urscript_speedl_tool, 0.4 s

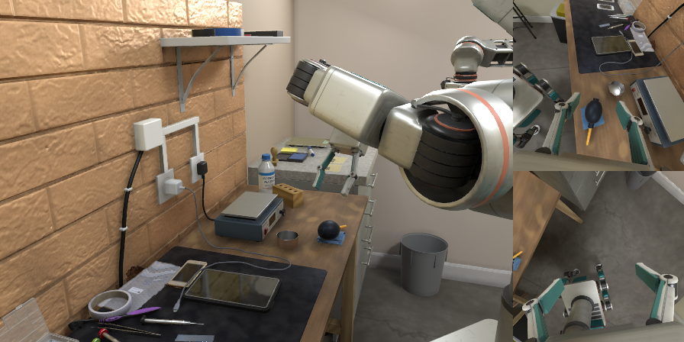R 618 308 1276, 0 100 0, 91 0 42, 144. L 203 397 1130, -42 78 -47, -75 0 66, 80. Camera 560, -1 29 96, 100 3 0

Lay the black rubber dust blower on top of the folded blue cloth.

halt
